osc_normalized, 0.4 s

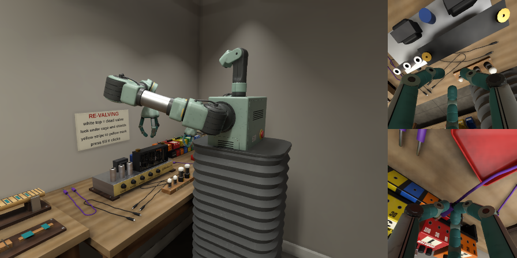R 540 -341 91, 22 4 -97, -16 99 1, 6, tips 0 -14 144, 7 7 143, -3 8 142. L 455 122 265, 0 0 -100, 4 -100 0, 31, tips 0 24 147, 20 -12 146, -20 -12 146. Base. Camera -317 886 482, 54 -82 -17, -84 -55 1

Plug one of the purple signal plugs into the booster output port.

[0.005, 0.001, -0.008, 0.000, 0.000, 0.000, 0.75, 0.000, 0.000, 0.000, 0.000, 0.000, 0.000, 0.000, 0.000, 0.000, 0.000, 0.000, 0.000, 0.000, 0.000, 0.000, 0.56, 0.000, 0.000, 0.000, 0.000, 0.000, 0.000, 0.000, 0.000, 0.000, 0.000, 0.000, 0.000]
